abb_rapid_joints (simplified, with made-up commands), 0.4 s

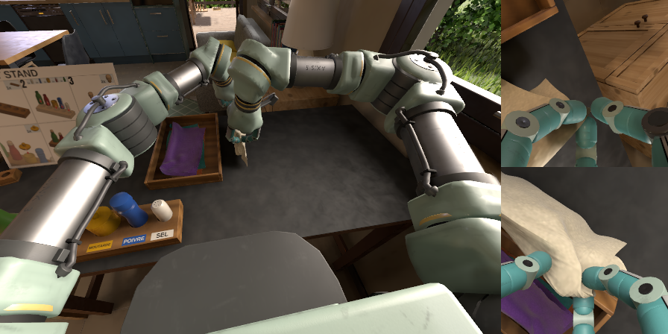R joints 100 26 -88 107 -131 102 52, 534 -60 125, 34 9 -93, -94 4 -34, 21, tips 0 -39 147, 8 2 145, -8 3 146. L joints 92 -3 -82 43 -134 75 32, 757 -61 127, 58 -19 -79, 82 13 56, 5, tips 0 15 147, 8 -3 146, -8 -3 146. Torso joints 245. Base. Head -10 48. Camera 104 -15 478, 65 -12 -75, -17 -98 0
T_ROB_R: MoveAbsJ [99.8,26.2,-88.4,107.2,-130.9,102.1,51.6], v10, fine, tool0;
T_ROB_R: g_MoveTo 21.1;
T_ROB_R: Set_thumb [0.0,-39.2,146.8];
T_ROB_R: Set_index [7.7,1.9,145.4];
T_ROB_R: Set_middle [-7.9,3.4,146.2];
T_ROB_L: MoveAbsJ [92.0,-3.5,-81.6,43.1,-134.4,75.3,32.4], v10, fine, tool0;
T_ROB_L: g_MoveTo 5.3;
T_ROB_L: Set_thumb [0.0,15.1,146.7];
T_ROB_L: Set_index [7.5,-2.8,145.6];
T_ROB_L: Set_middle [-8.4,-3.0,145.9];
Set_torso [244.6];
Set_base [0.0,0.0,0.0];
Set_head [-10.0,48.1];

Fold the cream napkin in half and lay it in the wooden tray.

T_ROB_R: MoveAbsJ [101.4,26.7,-87.8,107.8,-129.8,103.2,51.1], v30, fine, tool0;
T_ROB_R: g_MoveTo 6.3;
T_ROB_R: Set_thumb [0.0,-39.3,146.8];
T_ROB_R: Set_index [4.4,2.3,144.4];
T_ROB_R: Set_middle [-3.7,2.1,144.3];
T_ROB_L: MoveAbsJ [93.5,-4.1,-81.5,42.1,-133.0,77.3,30.4], v30, fine, tool0;
T_ROB_L: g_MoveTo 0.0;
T_ROB_L: Set_thumb [0.0,14.4,146.9];
T_ROB_L: Set_index [3.4,-2.5,144.1];
T_ROB_L: Set_middle [-5.0,-2.6,144.8];
Set_base [0.1,0.0,0.0];
Set_head [-10.1,48.1];
